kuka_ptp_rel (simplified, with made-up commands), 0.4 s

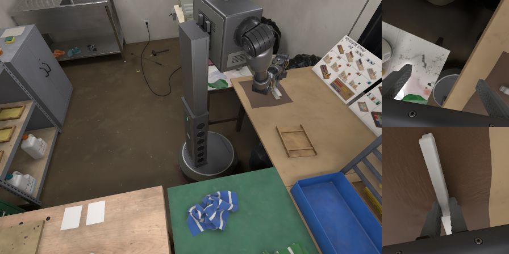R joints 22 -8 -33 73 -2 -101 -44, 487 -43 888, -2 -13 -99, 98 -20 1, 15. L joints 24 -6 10 82 -31 -107 23, 549 232 942, 0 0 -100, 0 -100 0, 110. Torso joints 944. Base. Camera -466 -911 1864, 21 60 -77, 93 -37 -4

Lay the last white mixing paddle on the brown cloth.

R: PTP_REL {A1 0.10, A2 -0.07, A3 -0.08, A4 -0.76, A5 0.01, A6 0.61, A7 0.08}
R: GRIP(0.0)
L: PTP_REL {A1 0.04, A2 0.03, A3 0.07, A4 -0.11, A5 0.00, A6 0.06, A7 -0.06}
